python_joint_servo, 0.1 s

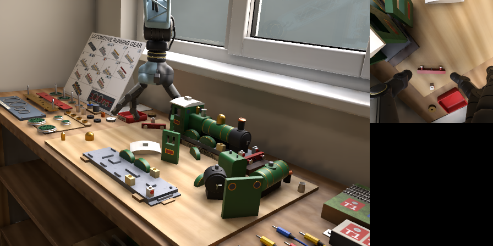R joints 12 63 56 92 -60 59 -91, 729 285 59, 0 -1 -100, -90 43 0, 94, tips 0 -59 176, 30 124 157, 0 57 178, -30 123 159. Torso joints 478. Camera 260 -745 397, 47 83 -30, 88 -47 7
arm.servo_j([0.204, 1.108, 0.970, 1.608, -1.048, 1.030, -1.584])
arm.gripper.move(0.094)
arm.move_thumb(0.000, -0.059, 0.176)
arm.move_index(0.030, 0.124, 0.157)
arm.move_middle(0.000, 0.057, 0.178)
arm.move_ring(-0.030, 0.123, 0.159)
torso.move(0.478)

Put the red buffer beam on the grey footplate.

arm.servo_j([0.200, 1.110, 0.965, 1.611, -1.062, 1.024, -1.600])
arm.move_thumb(0.000, -0.060, 0.176)
arm.move_index(0.030, 0.125, 0.157)
arm.move_middle(0.000, 0.058, 0.178)
arm.move_ring(-0.030, 0.125, 0.157)
